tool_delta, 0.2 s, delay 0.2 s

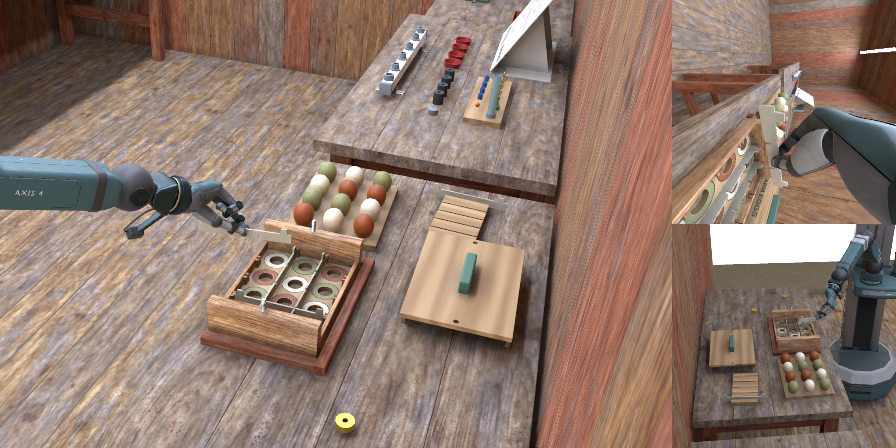R -128 739 1131, 74 67 -4, 18 -14 97, 0, tips 15 42 124, 17 55 125, 7 45 62. Base. Camera 858, 3 54 84, 100 -6 0

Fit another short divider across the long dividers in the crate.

R469470563506497505500t502510496i501490496m500500500 B500500500
